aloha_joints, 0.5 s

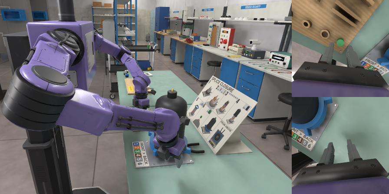R joints 56 85 93 119 64 48 -23, 430 -314 114, 29 28 -91, 71 -71 0, 38. L joints 59 43 85 116 30 93 73, 359 110 63, 0 0 -100, 39 -92 0, 38. Torso joints 835. Base. Camera 250 -860 583, 13 92 -38, 99 -13 2
[1.031, 0.746, 1.478, 2.026, 0.519, 1.617, 1.282, 0.41, 0.978, 1.489, 1.630, 2.072, 1.109, 0.840, -0.399, 0.41, 0.835, 0.000, 0.000, 0.000]

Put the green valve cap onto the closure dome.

[0.962, 0.705, 1.452, 1.924, 0.489, 1.526, 1.300, 0.41, 0.977, 1.489, 1.630, 2.075, 1.102, 0.840, -0.393, 0.41, 0.835, 0.000, 0.000, 0.000]
